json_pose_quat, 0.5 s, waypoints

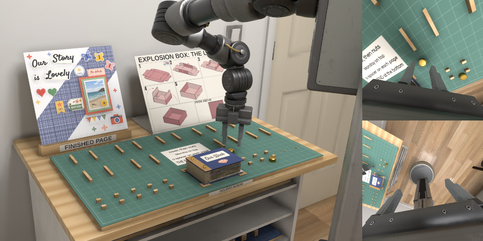R 304 -86 1318, 0 0 -100, 0 -100 0, 110. L 388 379 897, 0 0 -100, 6 -100 0, 38. Base. Camera -842 189 1448, 89 27 -37, 30 -95 3
{"right": {"position": [0.304, -0.086, 1.318], "rotation": [0.000, 1.000, 0.000, 0.000], "gripper": 0.110}, "left": {"position": [0.388, 0.379, 0.897], "rotation": [0.000, 0.999, 0.032, -0.002], "gripper": 0.038}, "base": [0.000, 0.000, 0.000]}

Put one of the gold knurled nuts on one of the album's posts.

{"right": {"position": [0.304, -0.087, 1.318]}, "left": {"position": [0.389, 0.380, 0.869], "rotation": [0.001, 1.000, 0.028, -0.001]}}
